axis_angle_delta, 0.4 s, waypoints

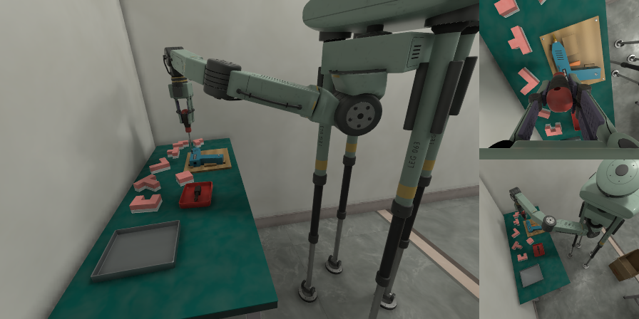R 411 -613 209, 0 0 -100, -64 77 0, 31. Base. Camera 828 260 414, -57 -72 -41, -76 65 -7

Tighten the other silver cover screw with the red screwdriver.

position: 0.1 -0.1 -0.2; rotation: 0.00 -0.01 -1.00 57.4; gripper: 2.3
base: 0.0 0.0 0.0
